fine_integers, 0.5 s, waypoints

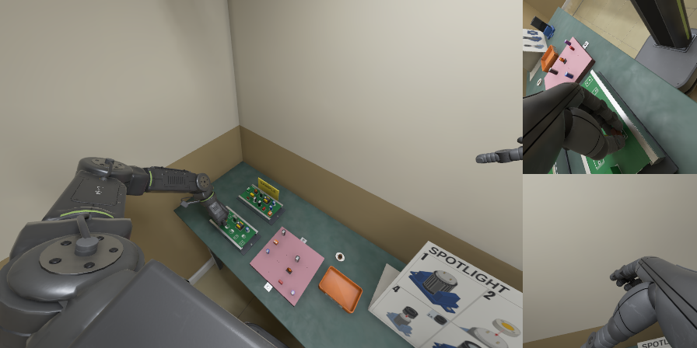R 480 -162 582, 46 57 -68, 77 -64 -1, 81, tips 13 -10 103, 18 89 104, 3 90 105, -11 90 102, -24 88 86. L 388 388 48, 14 10 -98, 26 96 14, 6, tips 13 -27 104, 20 -45 105, 5 -47 106, -8 -35 51, -18 -34 46. Base. Camera 123 40 757, 60 34 -73, 49 -87 0
47975,-16155,58200,-23463,-10995,-10217,8060,1255,-1036,10329,1775,8900,10427,330,8963,10528,-1055,8992,10217,-2366,8786,8575,38832,38785,4809,4116,29847,1858,585,1269,-2749,10417,1965,-4463,10535,524,-4723,10586,-813,-3455,5058,-1837,-3418,4577,0,0,0

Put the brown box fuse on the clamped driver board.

47965,-16170,58198,-23458,-10990,-10220,8060,1252,-1034,10329,1776,8898,10428,330,8961,10528,-1056,8989,10218,-2366,8784,8576,38844,38792,4405,4106,29783,1924,0,1179,-3345,10323,1967,-4339,10520,506,-4394,10464,-825,-3382,5043,-1737,-3418,4476,-9,-10,0
